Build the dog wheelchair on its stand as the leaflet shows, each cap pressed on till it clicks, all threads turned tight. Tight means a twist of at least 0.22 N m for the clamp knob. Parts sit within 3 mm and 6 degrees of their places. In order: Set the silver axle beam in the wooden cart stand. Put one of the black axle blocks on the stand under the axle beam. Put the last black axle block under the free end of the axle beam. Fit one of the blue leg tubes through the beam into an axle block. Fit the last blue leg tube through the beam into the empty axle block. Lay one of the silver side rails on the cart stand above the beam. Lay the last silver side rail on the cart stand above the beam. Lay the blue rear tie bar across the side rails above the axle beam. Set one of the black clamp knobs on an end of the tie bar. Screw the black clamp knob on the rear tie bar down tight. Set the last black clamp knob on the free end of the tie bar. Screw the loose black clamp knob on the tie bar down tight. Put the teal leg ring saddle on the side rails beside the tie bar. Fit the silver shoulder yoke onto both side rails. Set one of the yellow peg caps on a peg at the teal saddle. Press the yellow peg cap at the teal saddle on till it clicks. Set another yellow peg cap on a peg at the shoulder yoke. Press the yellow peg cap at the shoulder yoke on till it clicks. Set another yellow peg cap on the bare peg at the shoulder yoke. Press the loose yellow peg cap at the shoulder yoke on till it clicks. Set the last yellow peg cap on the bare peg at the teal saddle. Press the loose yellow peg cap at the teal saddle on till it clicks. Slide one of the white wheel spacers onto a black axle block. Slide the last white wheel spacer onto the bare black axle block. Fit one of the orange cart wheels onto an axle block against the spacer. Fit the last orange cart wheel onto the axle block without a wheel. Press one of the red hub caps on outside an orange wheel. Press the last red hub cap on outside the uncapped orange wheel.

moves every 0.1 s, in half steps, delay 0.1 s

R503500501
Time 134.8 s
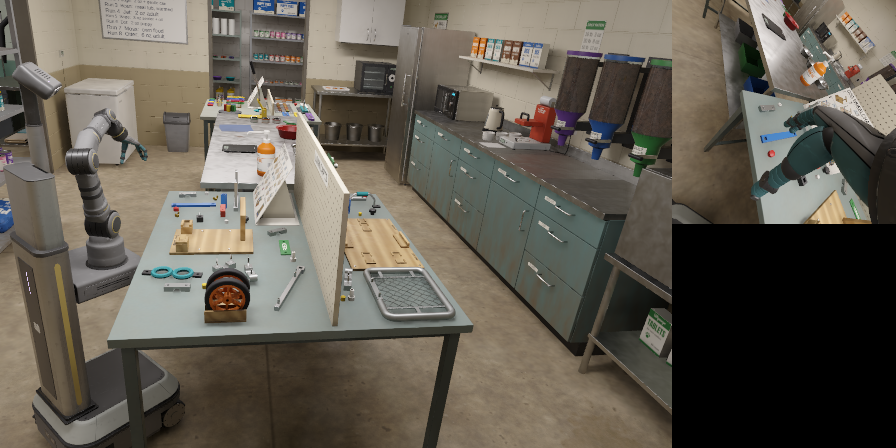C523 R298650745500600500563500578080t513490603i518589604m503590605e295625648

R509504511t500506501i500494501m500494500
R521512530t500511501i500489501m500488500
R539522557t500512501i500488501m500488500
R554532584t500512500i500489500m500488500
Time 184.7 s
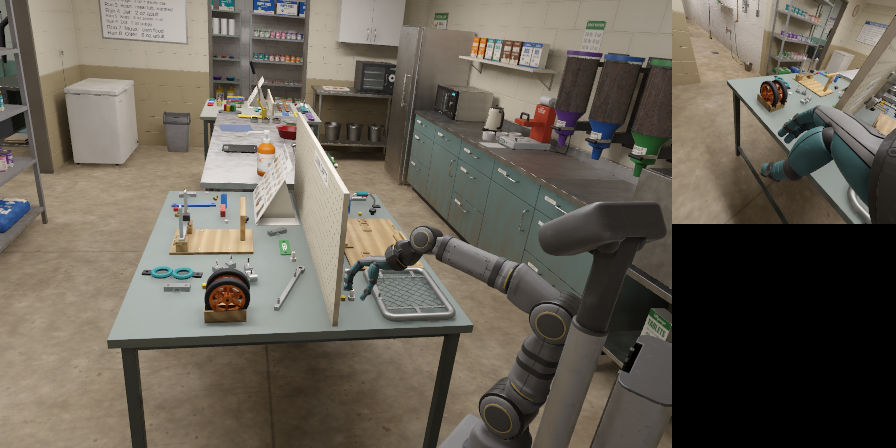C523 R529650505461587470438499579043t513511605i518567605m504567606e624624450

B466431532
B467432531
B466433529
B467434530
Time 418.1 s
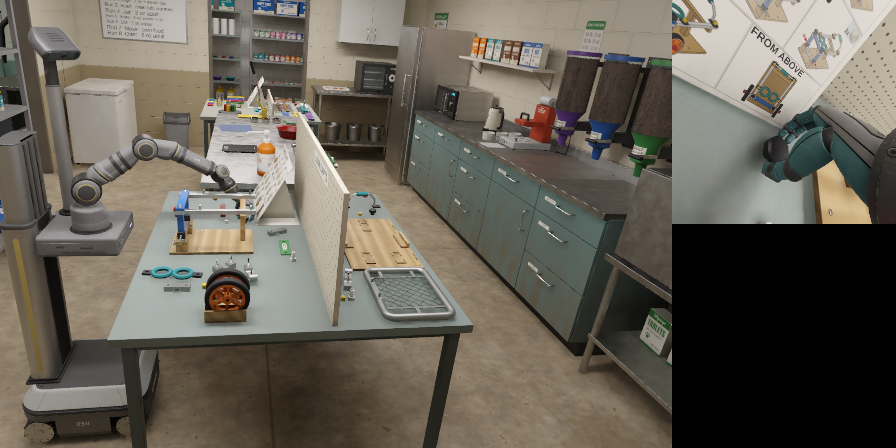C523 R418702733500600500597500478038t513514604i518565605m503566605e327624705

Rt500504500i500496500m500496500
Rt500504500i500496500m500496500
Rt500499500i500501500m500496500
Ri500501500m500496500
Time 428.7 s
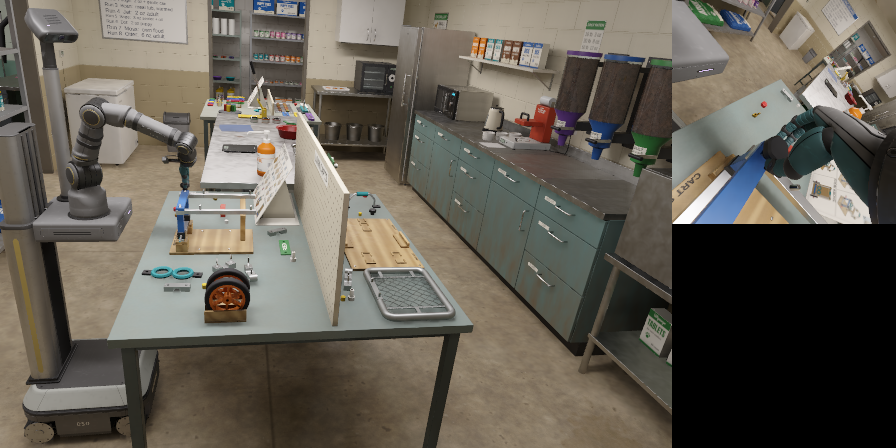C523 R366655695500600501483499599028t512518604i518559605m503558605e299586670

R500500500499628498500
R499500498499638498500
R501500497500642500500
R501500497500642500500
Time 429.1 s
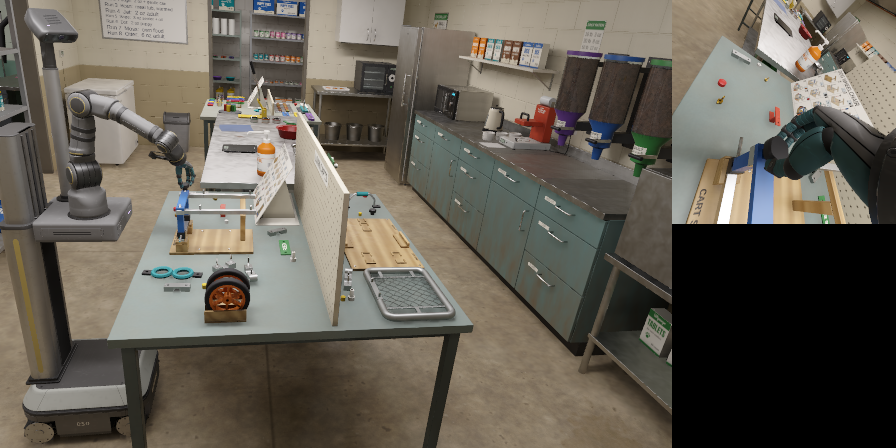C523 R366655695500600500545500589028t512518604i518559605m503557605e287582680

R499500498502644499500e404518618
R499500498501642497500
R499498498501642497500e436562659
R500498500499642498500
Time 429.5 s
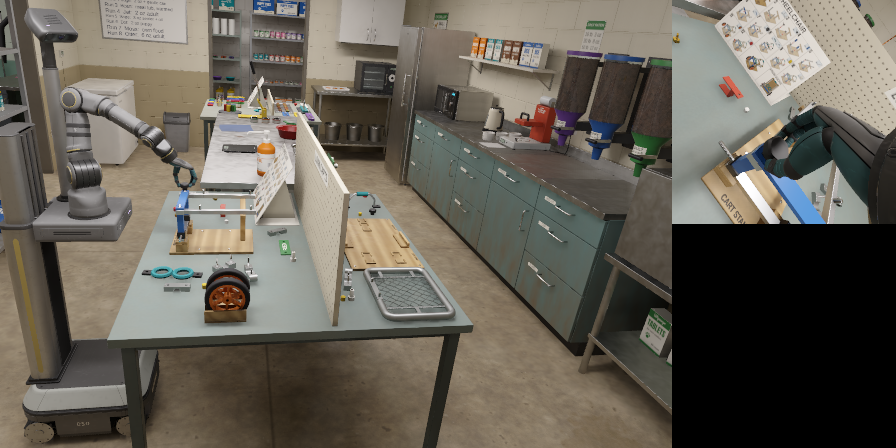C523 R366655695500600501596500529028t512518604i518559605m503558605e271583698

R500500500500642500500
R500502500498642501500e525656685
R500502500498644501500
R500502500498644501500
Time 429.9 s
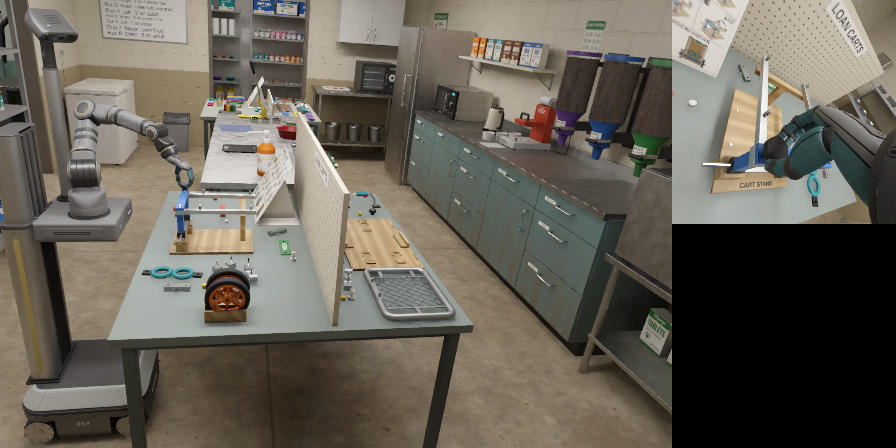C523 R366655695500600501582500443028t512518604i518559605m503558605e269608734

R500504500500644500500e591602564
R500502500500644500500e601554525
R500502500500644500500e608518499
R500502500498644501500e614498478
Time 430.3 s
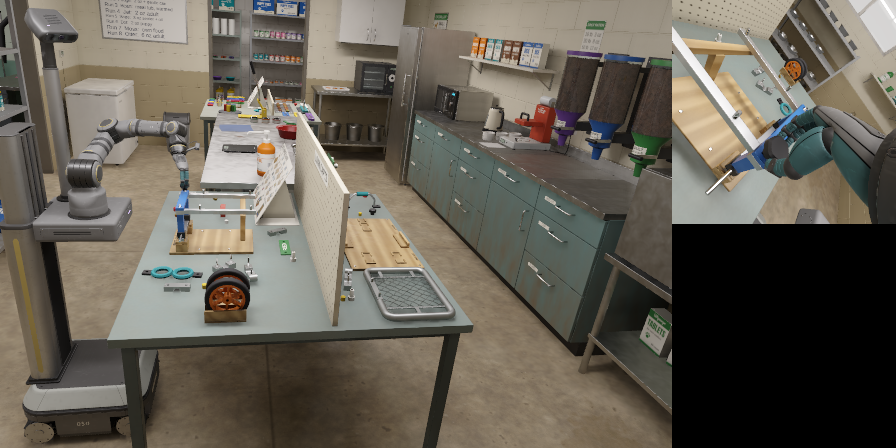C523 R366655695500600501515500401028t512518604i518559605m503558605e285621742

R502502499498642501500e618482462
R502502499500634500500e611476450
R502500499500598500500
hold
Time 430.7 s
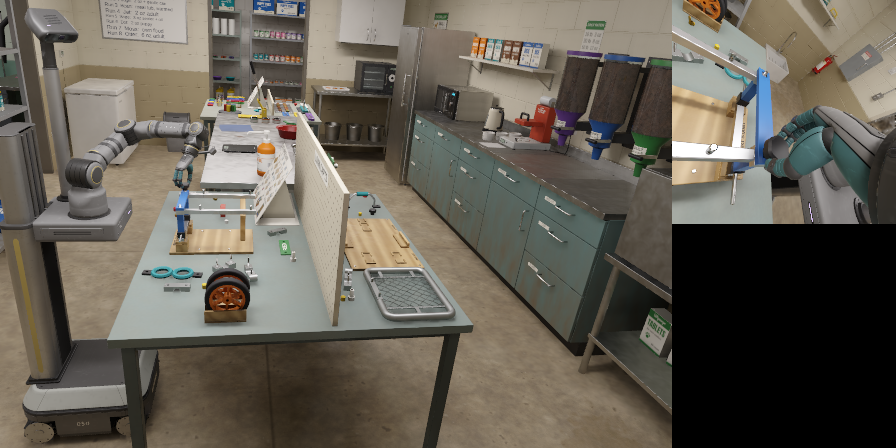C523 R366655696500600499449500414028t512518604i518559605m503558605e299619738

hold
hold
hold
Rt503517496
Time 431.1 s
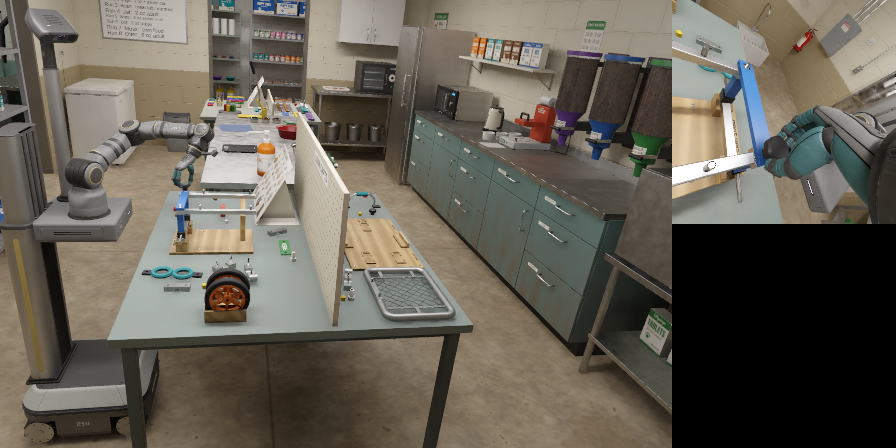C523 R366655696500600499436499423028t512518604i518559605m503558605e305618735

R501500497500500500500
hold
hold
hold
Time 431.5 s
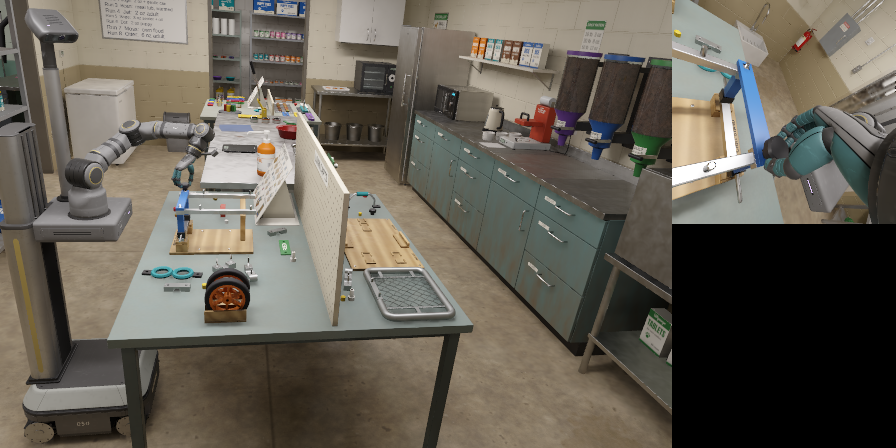C523 R366655696499600499436499424028t513518604i518559605m503557605e305619735

R501500497504494498500t502510498i500494499m500497499
R501500497504484498500t500502500i500499500m500499500
R501500497504446498500t500499500i500501500m500501500
R503500497504406500500t500499500i500502500m500502500
R504500498503376501500t500499500i500502500m500503500
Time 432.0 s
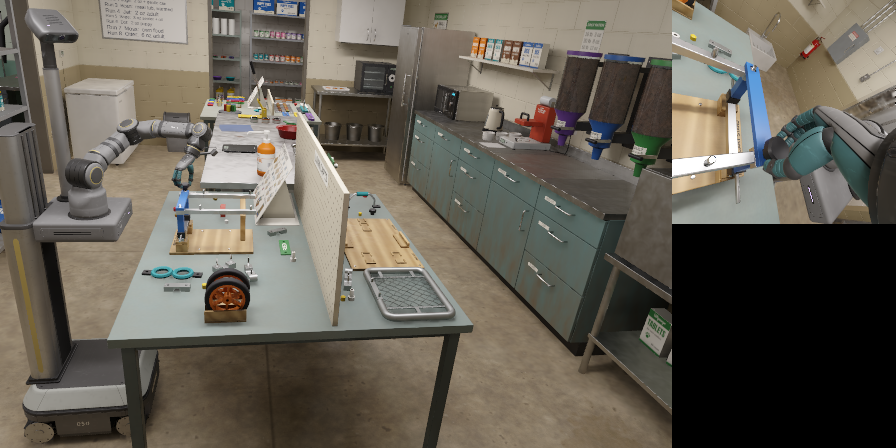C523 R366656695500600500455500411031t513516605i518561605m503559605e299616736

R503498497500362500500t500498500i500502500m500503500
R503498497500360500500t500496500i500503500m500503500
R503498497500358500500t500497500i500502500m500503500
R502500499500358500500t500499500i500502500m500503500
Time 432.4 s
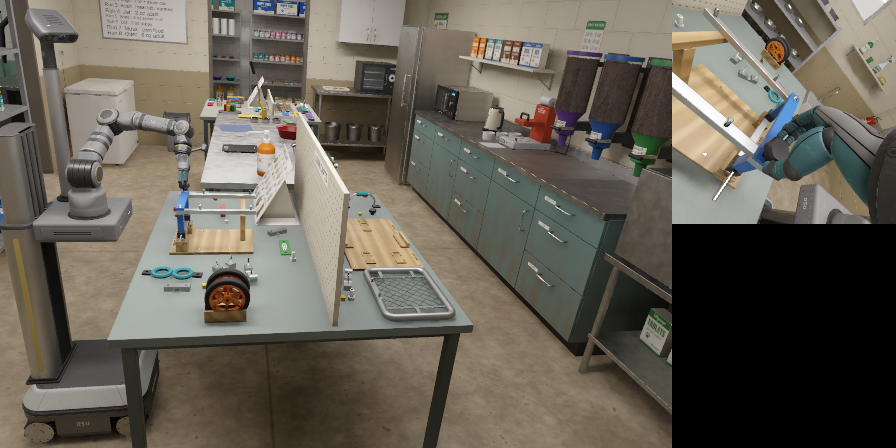C523 R366655695500600501521501402037t513513605i518563605m503562605e284609736

R502500499500358500500
R500500500499360498500
R500502500499360498500e456412341
R500504500499362498500
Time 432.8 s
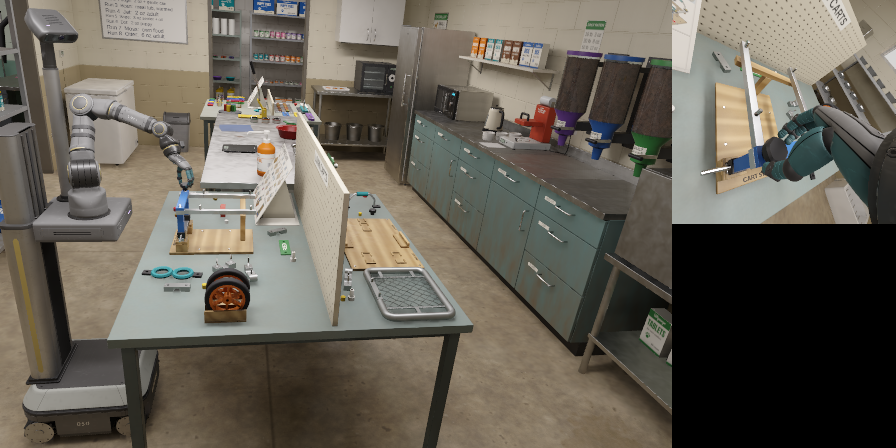C523 R366655695499600501585501448039t513513605i518565605m503564605e268594719

R502506499498364501500m500501500
R501506497498366501500
R503506497498368501500
R503504497499364498500
